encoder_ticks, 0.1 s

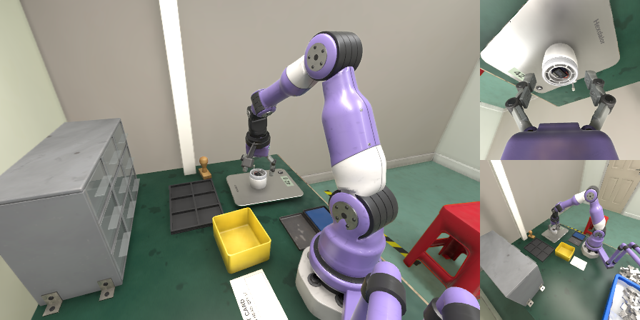R joints 33 22 108 12 41 37, 268 -227 73, 4 -22 -98, 98 19 0, 72. Camera 43 320 434, 41 -78 -48, -88 -47 0
2425,2293,3271,2187,2518,2470,72

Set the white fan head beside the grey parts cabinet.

2425,2296,3274,2185,2512,2472,72
